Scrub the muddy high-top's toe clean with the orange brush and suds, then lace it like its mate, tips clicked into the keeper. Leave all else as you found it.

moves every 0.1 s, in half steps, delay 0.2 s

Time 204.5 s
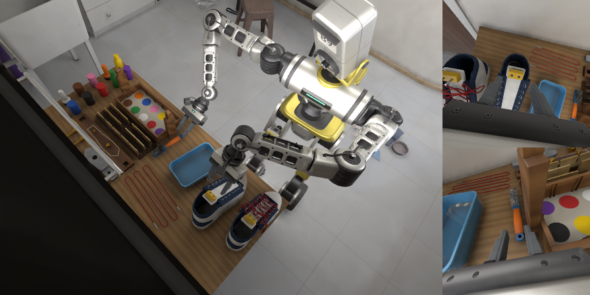C561 R469768415443561446431500573031e506687501 L508718333468589468430500571055e595669330

R495526497
R496516499
hold
hold
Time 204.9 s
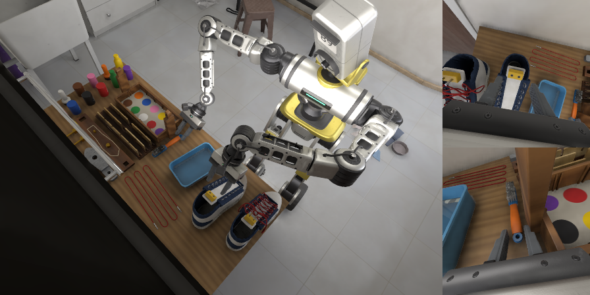C561 R467775414443562446432500573031e501690495 L508718333468589468430500571055e595669330

R498500501500500500488
hold
hold
hold
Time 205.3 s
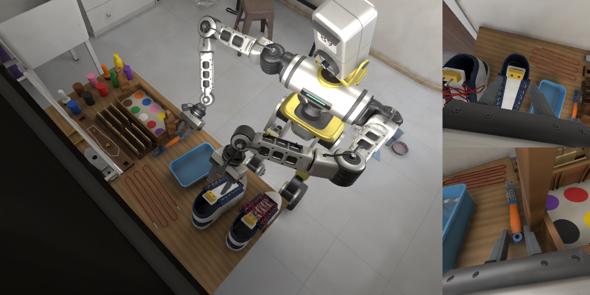C561 R467775414442562446432500573020e501690495 L508718333468589468430500571055e595669330

R503500501
R516500511
R530500522
R535500524
R535500522500500500512
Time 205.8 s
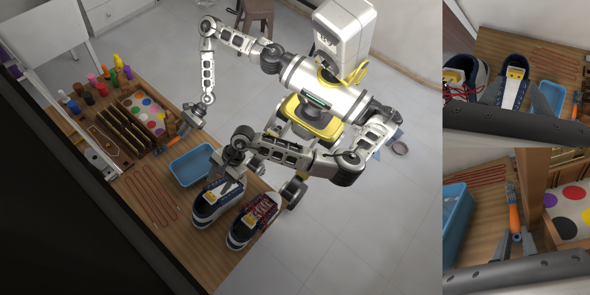C561 R470775417442562446432500573021e502689497 L508718333468589468430500571055e595669330

R521500514
hold
hold
hold
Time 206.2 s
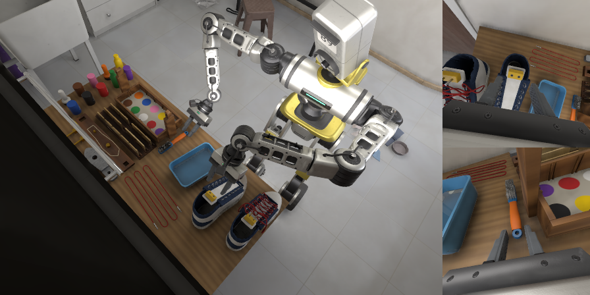C561 R475775420442562446432500573033e504688499 L508718333468589468430500571055e595669330

hold
R492500494492502509500 L496512495
R484498490483502518500 L491524490
R483498487480500523500 L490530489e496512501
R484498489480500523500 L491528490e496512501
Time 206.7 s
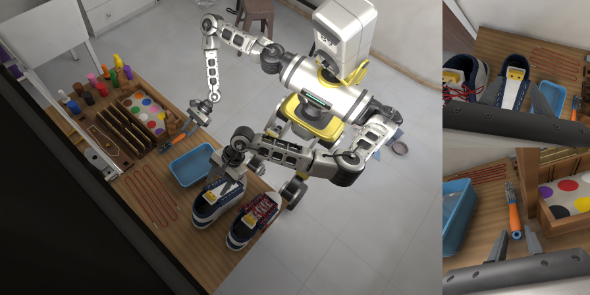C561 R474775419439557445433500574033e503689498 L508719332468589468429500571055e595670330

R485498488485500526500e480528466 L491526490e494514502
R487502487493498530500e484534470 L491528490e491514505
R488504489497498530500 L491528490502500499500
R488500489497498528500 L491526490
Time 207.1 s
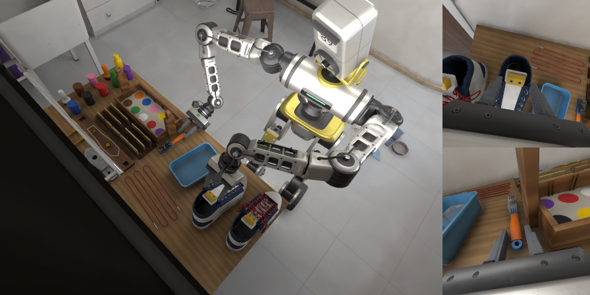C561 R470775416431537438432496574033e498693491 L505725330468589468430500571055e593673330

R494500494497500518500 L494516494
hold
L500500500
R497502499502500499467 L500500500500500500460
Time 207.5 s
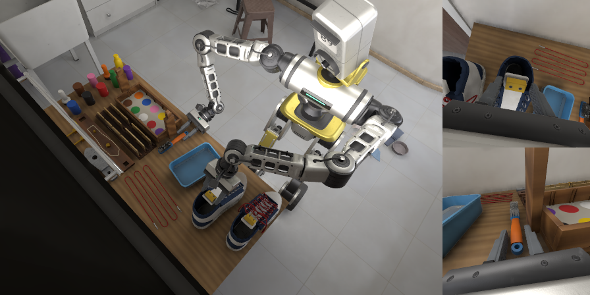C561 R469774415426524437433487573033e496700485 L504730328468589468430500571055e592676331

L500500500500500500460
R498502501 L500500500500500500462
hold
hold
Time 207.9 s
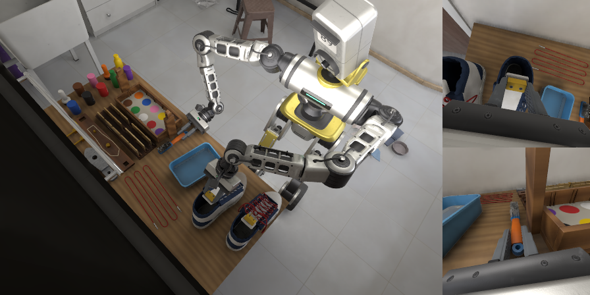C561 R469775415426524437433486573021e496700485 L504730328468589468430500571036e592676331

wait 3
R503478501503502489500
R505454503506502475500
R508440497509502463500
R511442494511502458500
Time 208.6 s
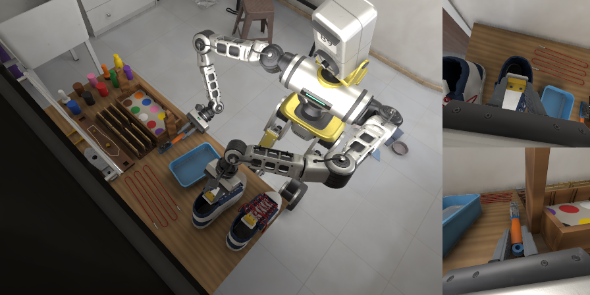C561 R469773415427527438433488573021e496698487 L504730328468589468430500571035e592676331

R510444486516502465500
R508446479516500473500
R506448475518500477500e509476508 Le500502500
R511446471527490485500e499478496
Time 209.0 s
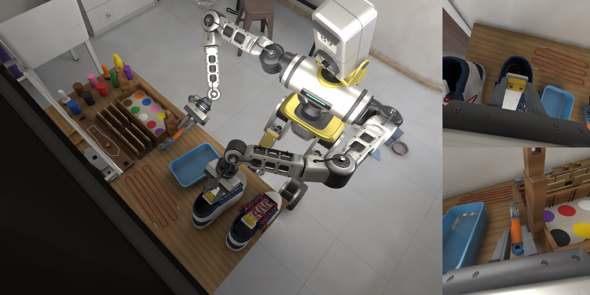C561 R471761414436552443433499574021e505686500 L504730328468589468430500571035e592676331

R522444463537478492500
R530442456542466499500
R537446454546458504500
R537444454547454508500
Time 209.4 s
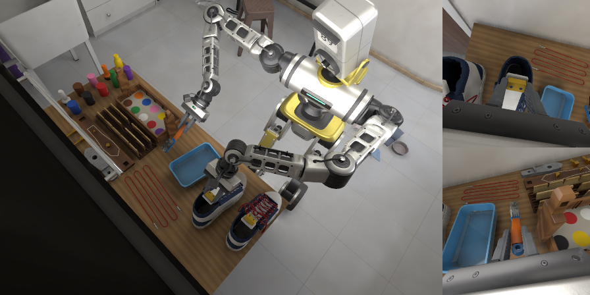C561 R473748407447569451427493568021e505682500 L504730328468589468430500571035e592676331

R537444454547454508500
R536444456547454508500
R534444457549454507500
R528454463544454511500
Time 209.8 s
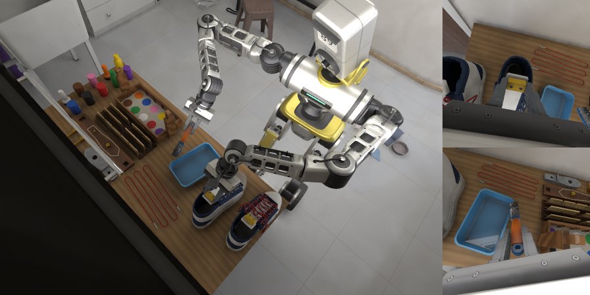C561 R481736397458582462411471535021e497688490 L504730328468589468430500571035e592676331

R518472473533452518500
R507490483525448525500
R498506488518446530500
R497512491515446533500
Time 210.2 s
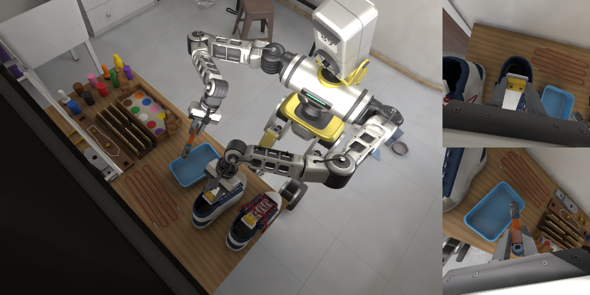C561 R488726389461589475410458491021e489691471 L504730328468589468430500571035e592676331

R497514491515446533500
R497514491514444531500
R495514491514444531500
R497514491514444531500
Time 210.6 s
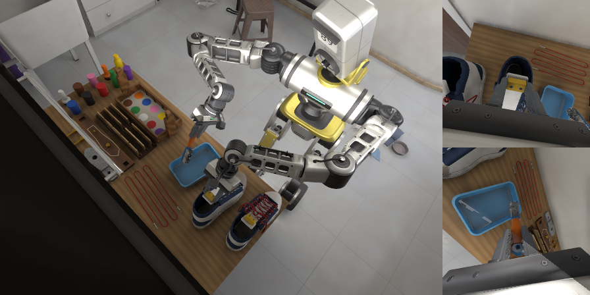C561 R487728387453582468433443452021e489692471 L504730328468589468430500571035e592676331

R499512490514444531500
R499512490514444531500
R499514490514446531500
R499522492509454528500
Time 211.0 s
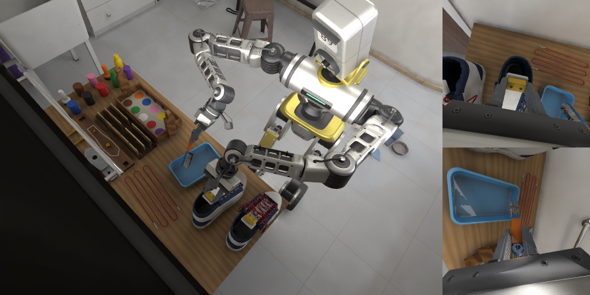C561 R486731384450574454480439423021e492692478 L504730328468589468430500571035e592676331

R499536496503468522500
R498548501496482514500
R497560503490494509500
R496566506487500506500
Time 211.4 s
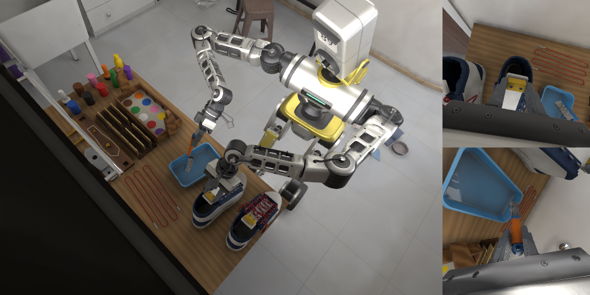C561 R486736383452568445513443419021e493692482 L504730328468589468430500571035e592676331

R497566505487500504500
R509546510
R526516515504500499500
R516500510
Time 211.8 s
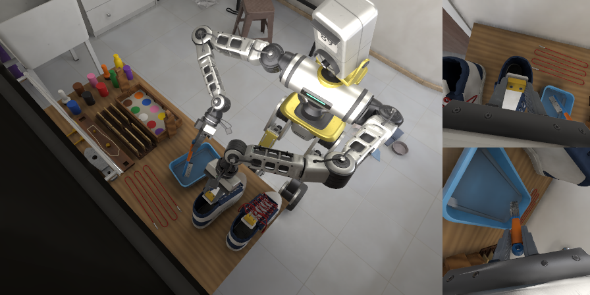C561 R486751384450560438518437425021e495696484 L504730328468589468430500571035e592676331

R487500494497500503500
R475504489493500504500
R487502494
R497500499498500501500
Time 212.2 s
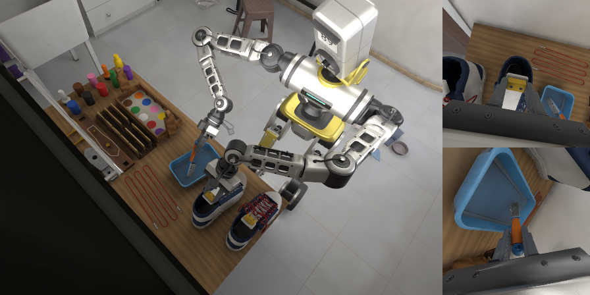C561 R487752385450561438519438424021e495696484 L504730328468589468430500571035e592676331

hold
hold
R500492500502500499500
R499458496507500496500
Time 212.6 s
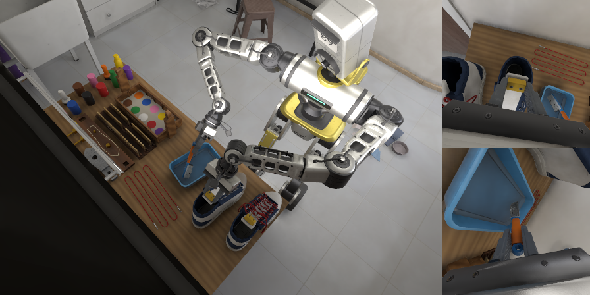C561 R486753384450559437519436425021e495696484 L504730328468589468430500571035e592676331

R502420493515502493500
R508406493518504492500
R516414492516510491500
R538442494513530487500e468502422
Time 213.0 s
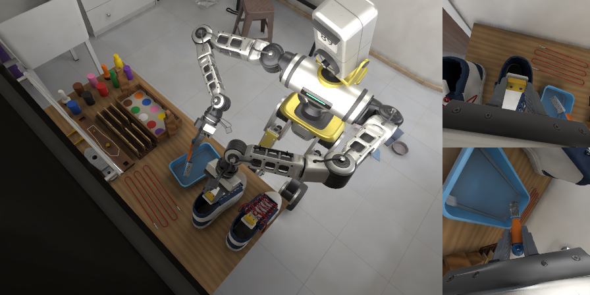C561 R485744383451564441517440422021e494694484 L504730328468589468430500571035e592676331

R561466494511550484500
R570478496509560482500
R575484498509562482500e483508339
R575484498509562482500e493464351
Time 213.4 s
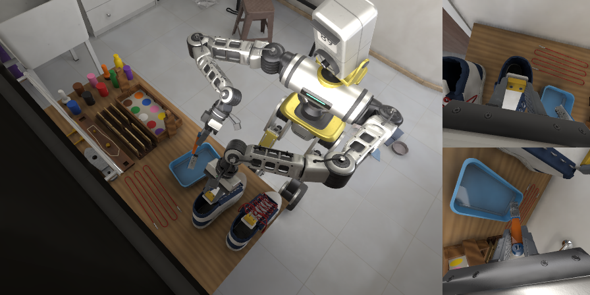C561 R495729382446575462489449415021e487695460 L504730328468589468430500571035e592676331

R575484496510560484500e508414365 Le500504500
R573494491511554494500e525396372
R571510485515544506500e545412369
R568530477521530520500e570436357
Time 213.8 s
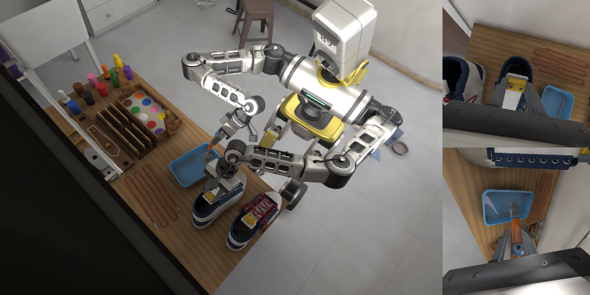C561 R510726381445583488452457424021e487687437 L504730328468589468430500571035e592677331

R565544468525520532500e599458347
R566550463527514537500e622480352
R566550463527512535500e634500371
R552550466519508525500e617506408
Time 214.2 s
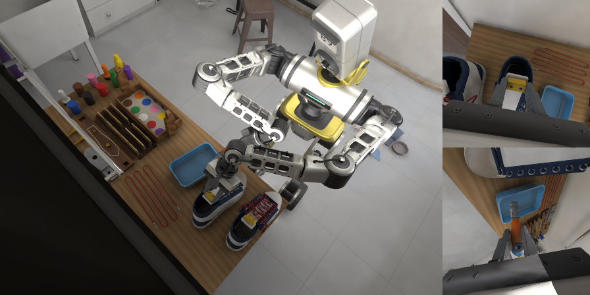C561 R524732377434573515439459432021e502672406 L504730328468589468430500571035e592677331

R532548468509504514500e585502446
R515546474504500505500e559504468
R507544477e535516480
R504536480e519522487
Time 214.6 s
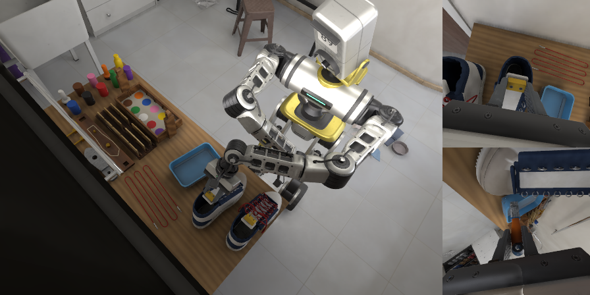C561 R535743369422554530443457430022e530672383 L504730328468589468430500571035e592677331

R503520484
R506506492
R501502497
R500500500
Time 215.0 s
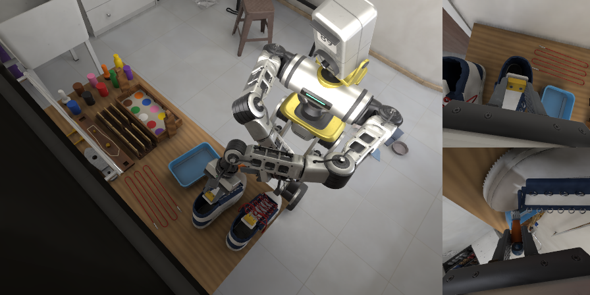C561 R536749365422554530443458429021e533675382 L504730328468589468430500571035e592677331

hold
R502498499
R511486501497498497500
R523474501494496494500
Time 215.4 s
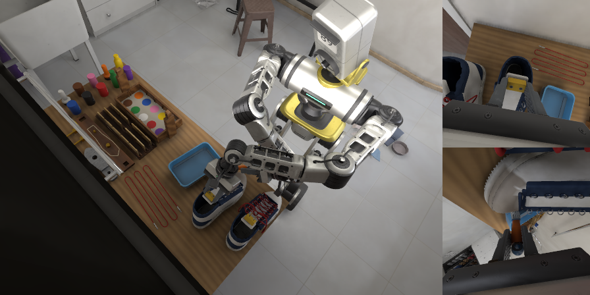C561 R536750365422555530444458429021e533676381 L504730328468589468430500571035e592677331

R530466501493496492500
R527468499495496491500
R505492503496496495500
R480520504
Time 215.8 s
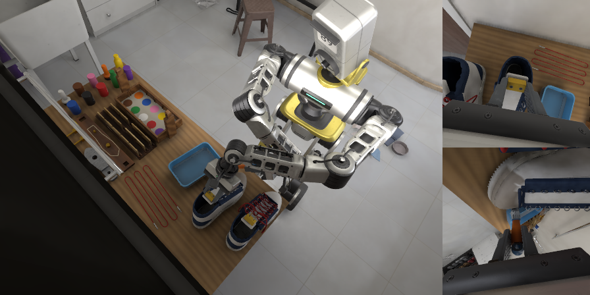C561 R541745365423559526443457429021e532672382 L504730328468589468430500571035e592677331

R466534507499500498500
R468532506
R492508503
R518480496500498500500
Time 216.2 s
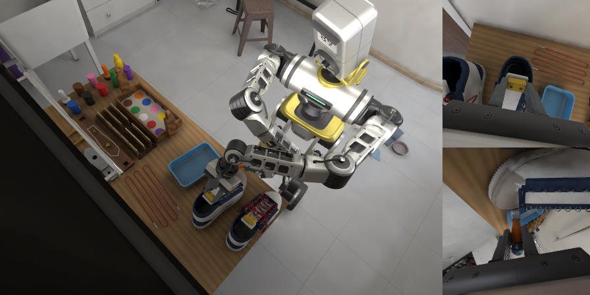C561 R538747365425561524443458429021e529672384 L504730328468589468430500571035e592677331

R534466493
R532468494
R508492497
R482518504499500498500e492504503
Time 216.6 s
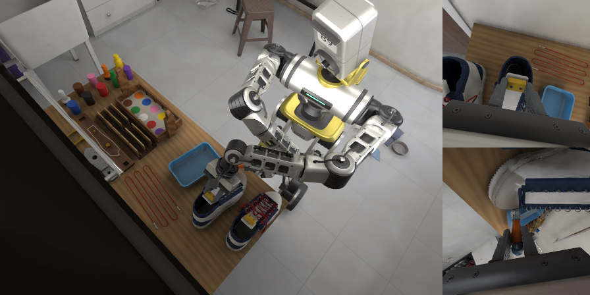C561 R540745365425562523444458429021e530671384 L504730328468589468430500571035e592677331

R466532507e485510505
R468532506e483512506
R492508503
R518480496
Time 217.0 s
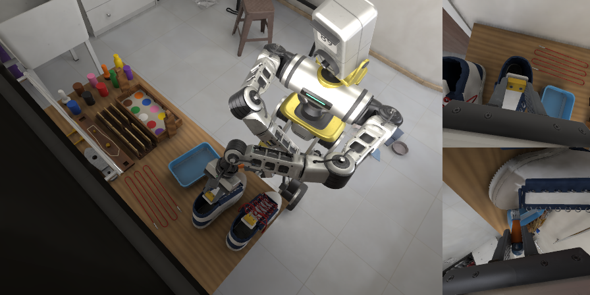C561 R537748366425562523443458429021e528672384 L504730328468589468430500571035e592677331

R534466493
R532468494498500501500
R508492499
R482518504499498498500
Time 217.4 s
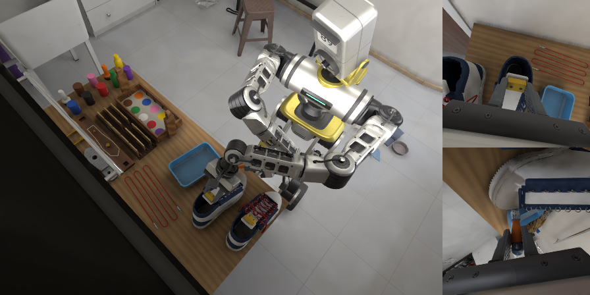C561 R540745365425563523443458429021e530670384 L504730328468589468430500571035e592677331

R468534506
R468532506
R492508501
R518480496
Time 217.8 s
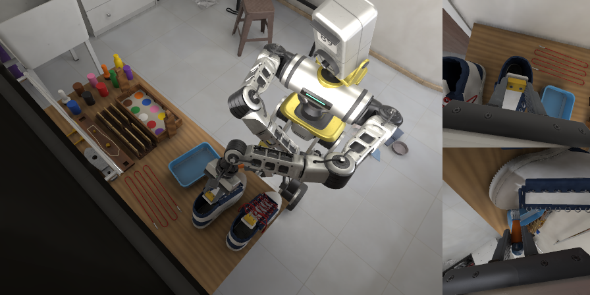C561 R538747365426563521444458429021e528671384 L504730328468589468430500571035e592677331

R532466494497500499500
R532468494
R509492497
R482520502
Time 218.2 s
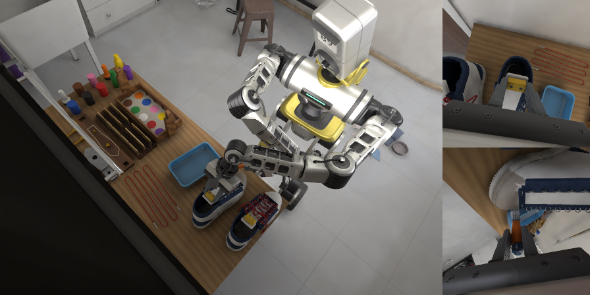C561 R541744365426564521443458429021e530670384 L504730328468589468430500571035e592677331

R468534506e485510505
R468532506499498498500e484506508
R492508501
R518480496
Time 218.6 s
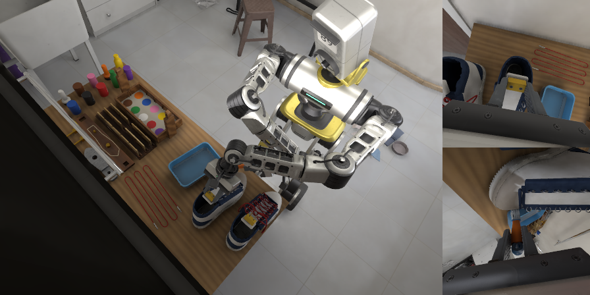C561 R538747365426564521443458429021e528671385 L504730328468589468430500571034e592677331

R534466493
R532468494
R508492499497500499500
R482518504
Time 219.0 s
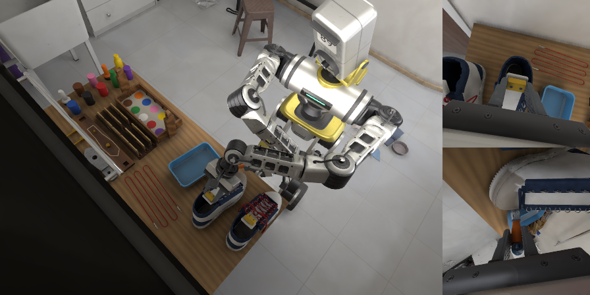C561 R540745365426564521443458429021e529670384 L504730328468589468430500571035e592677331

R468534506
R468532506
R492508501499498498500
R518480496
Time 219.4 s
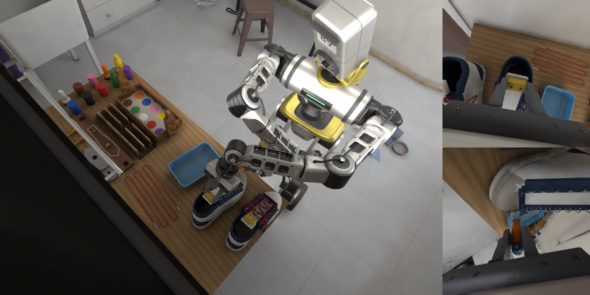C561 R538747365427565520443458429021e527670385 L504730328468589468430500571035e592677331

R534466493
R534468493
R522480495
R508492497
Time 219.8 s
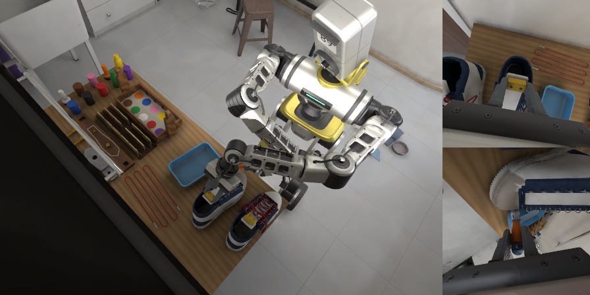C561 R540745365427566519443458429021e528670385 L504730328468589468430500571035e592677331

hold
hold
R487516500500500500500
R473532502501500502500
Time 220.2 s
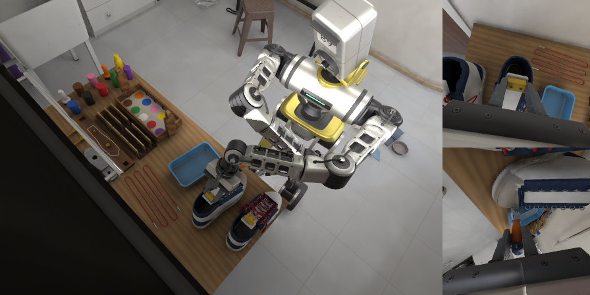C561 R543742365427566520443458429021e529668384 L504730328468589468430500571034e592677331

R467540502501500502500
R473534501501500502500e494512500
R497508497
R521480493
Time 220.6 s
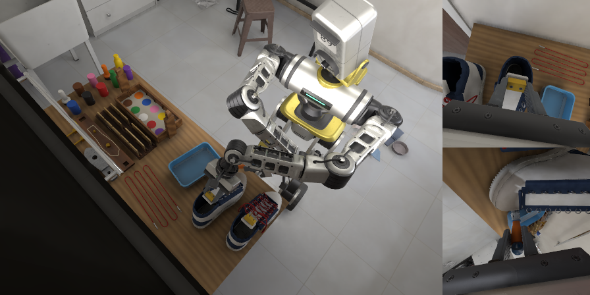C561 R538747365426564520444458429021e528671385 L504730328468589468430500571034e592677331

R533466491
R532468494
R506494500
R480520504
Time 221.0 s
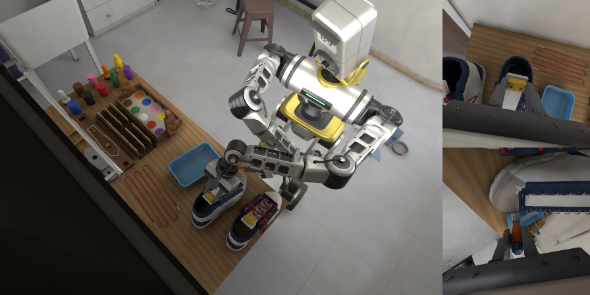C561 R541745364426564520444458429022e530670384 L504730328468589468430500571034e592677331

R466532507499500498500
R470530506
R494506502
R522478495
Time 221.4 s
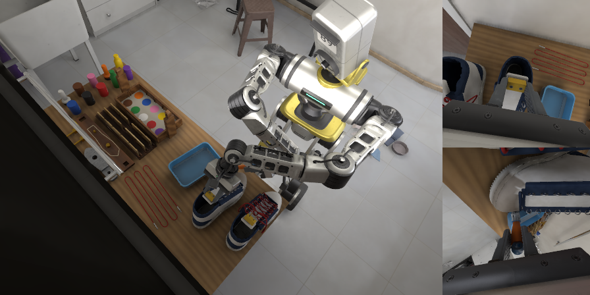C561 R538748364426565520443458429021e528671384 L504730328468589468430500571035e592677331

R534466493
R530470494
R506494498499498498500
R480520502
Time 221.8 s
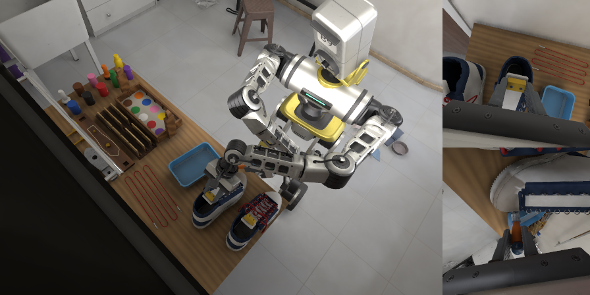C561 R541745364427565520443458429021e529670384 L504730328468589468430500571035e592677331

R466534507
R471530508
R494504502498500501500
R520478496497500499500e512482498
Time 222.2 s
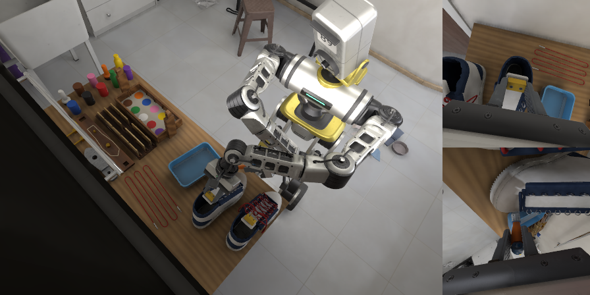C561 R539748364427566519444458429021e527671385 L504730328468589468430500571035e592677331

R534466493
R530470494
R506494498
R480520502
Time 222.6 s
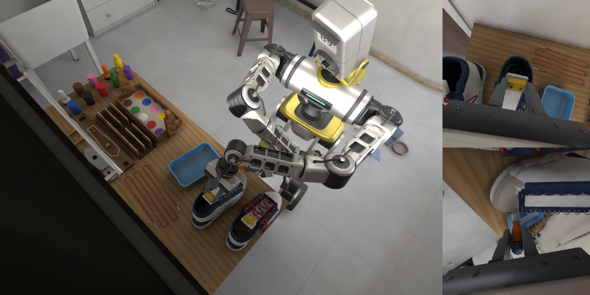C561 R542744364427566519443458429021e530669384 L504730328468589468430500571035e592677331

R466534507
R471530508499498498500
R494506502
R520480496
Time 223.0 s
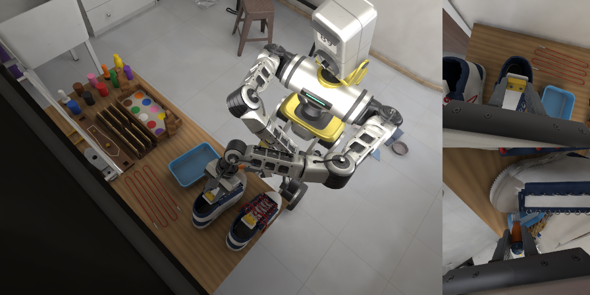C561 R538747364427566519443458429021e527671385 L504730328468589468430500571034e592677331

R534466493
R532470494
R506494498497500499500
R480520502
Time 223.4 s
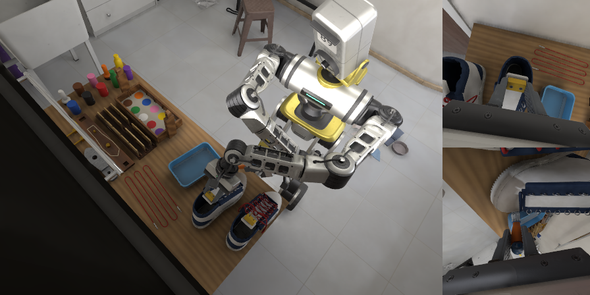C561 R541745364428567518443458429021e528670385 L504730328468589468430500571035e592677331

R466534507
R468532506
R482520504
R494506500
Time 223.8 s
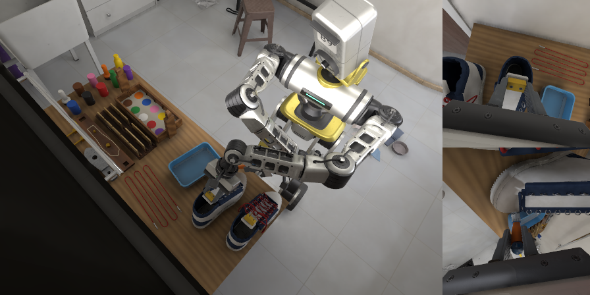C561 R538747364428567518443458429021e526671385 L504730328468589468430500571034e592677331

hold
hold
R501458516499498498500e494458515
R504422532497500497500e499416528
